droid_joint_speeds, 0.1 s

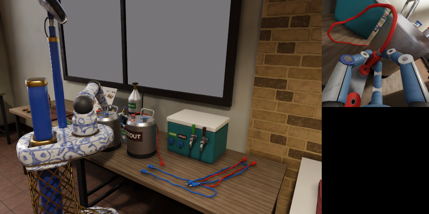R joints -72 76 -12 72 131 -91 54, 433 282 167, 56 -81 -17, -82 -57 6, 21, tips 0 -15 149, 17 11 148, -14 16 147. Torso joints 574. Base. Camera -71 -1327 752, 41 87 -26, 91 -42 1

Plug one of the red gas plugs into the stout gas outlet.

[0.03, 0.04, 0.03, -0.04, 0.01, 0.05, 0.02, 0.95, 0.000, 0.000, 0.000, 0.000, 0.000, 0.000, 0.000, 0.000, 0.000, 0.000, 0.000, 0.000, 0.00]
